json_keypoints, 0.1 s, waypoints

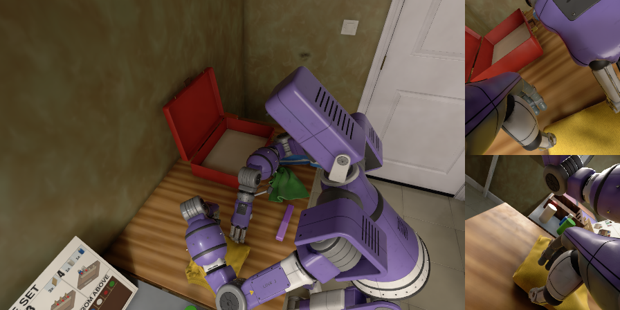R 352 61 81, -1 11 -99, -1 99 11, 40, tips 15 19 125, 21 74 125, 4 74 125, -12 75 122. L 478 65 83, 0 11 -99, -4 99 11, 40, tips 15 -19 125, 21 -74 125, 4 -75 125, -13 -75 122. Base. Camera 159 601 1009, 28 -68 -67, -94 -35 -3
{"right": {"points": [352.2, 48.2, 199.9, 352.0, 31.1, 77.4, 351.3, 90.7, 83.7], "thumb": [14.8, 19.3, 124.7], "index": [21.0, 74.1, 125.1], "middle": [4.0, 74.2, 125.4], "ring": [-12.2, 74.8, 121.5]}, "left": {"points": [478.1, 51.7, 202.1, 477.0, 94.9, 86.2, 479.5, 34.9, 79.5], "thumb": [15.1, -19.1, 124.8], "index": [20.9, -74.4, 125.4], "middle": [3.8, -74.6, 125.1], "ring": [-12.7, -74.9, 121.6]}, "base": [0.0, 0.0, 0.000]}

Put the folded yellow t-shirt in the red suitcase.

{"right": {"points": [351.7, 58.0, 165.3, 351.9, 39.7, 42.9, 351.3, 99.8, 48.8], "thumb": [14.8, 19.4, 124.7], "index": [21.0, 74.7, 125.1]}, "left": {"points": [472.1, 46.9, 165.0, 470.8, 88.7, 48.5, 473.6, 28.5, 42.6], "thumb": [15.2, -19.1, 124.8], "middle": [3.8, -75.0, 125.2], "ring": [-12.6, -74.5, 121.2]}, "base": [-0.4, 0.0, 0.000]}
